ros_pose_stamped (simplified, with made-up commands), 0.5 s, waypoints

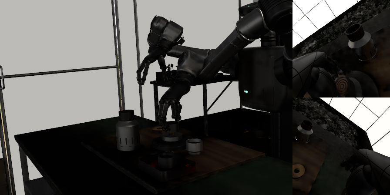R 559 -131 206, 0 0 -100, 100 0 0, 104, tips 9 -10 133, 25 112 135, 7 113 135, -11 113 131. L 635 178 83, 0 0 -100, -88 -47 0, 42, tips 14 -20 134, 26 -78 135, 7 -78 135, -11 -47 60. Camera 1082 1141 351, -35 -92 -16, -93 36 -6
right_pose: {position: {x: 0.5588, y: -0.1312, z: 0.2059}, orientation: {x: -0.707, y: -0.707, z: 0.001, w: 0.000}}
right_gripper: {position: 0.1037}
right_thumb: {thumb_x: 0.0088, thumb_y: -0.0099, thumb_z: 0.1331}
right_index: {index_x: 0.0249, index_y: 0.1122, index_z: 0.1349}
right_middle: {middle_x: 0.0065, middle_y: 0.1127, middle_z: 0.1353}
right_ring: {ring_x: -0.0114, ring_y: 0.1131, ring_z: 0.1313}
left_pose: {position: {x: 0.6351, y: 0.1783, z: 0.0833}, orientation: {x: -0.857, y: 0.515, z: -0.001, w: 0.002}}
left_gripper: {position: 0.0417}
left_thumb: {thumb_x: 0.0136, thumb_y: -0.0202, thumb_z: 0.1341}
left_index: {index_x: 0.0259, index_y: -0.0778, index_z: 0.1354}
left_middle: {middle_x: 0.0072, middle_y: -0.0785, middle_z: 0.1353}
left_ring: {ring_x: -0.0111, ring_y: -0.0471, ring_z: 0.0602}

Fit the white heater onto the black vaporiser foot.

right_pose: {position: {x: 0.5587, y: -0.1310, z: 0.2059}, orientation: {x: -0.707, y: -0.707, z: 0.001, w: 0.000}}
left_pose: {position: {x: 0.6352, y: 0.1782, z: 0.0725}, orientation: {x: -0.797, y: 0.604, z: 0.001, w: 0.000}}
left_gripper: {position: 0.0266}
left_thumb: {thumb_x: 0.0166, thumb_y: -0.0602, thumb_z: 0.1211}
left_index: {index_x: 0.0229, index_y: -0.0567, index_z: 0.1303}
left_middle: {middle_x: 0.0065, middle_y: -0.0581, middle_z: 0.1281}
left_ring: {ring_x: -0.0111, ring_y: -0.0472, ring_z: 0.0602}
